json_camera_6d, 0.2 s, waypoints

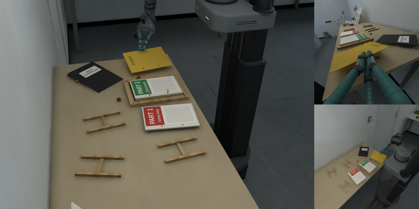R -79 -281 1705, -10 73 -67, -82 -45 -36, 6. Base. Camera 814, 0 -82 -58
{"arm": {"position": [-0.079, -0.281, 1.705], "rotation": [0.563, -0.515, -0.646, -0.820, -0.445, -0.360], "gripper": 0.006}, "base": [0.000, 0.000, 0.000]}

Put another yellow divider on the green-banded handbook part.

{"arm": {"position": [-0.079, -0.290, 1.699], "rotation": [0.565, -0.520, -0.641, -0.820, -0.445, -0.361], "gripper": 0.000}, "base": [0.000, 0.000, 0.000]}
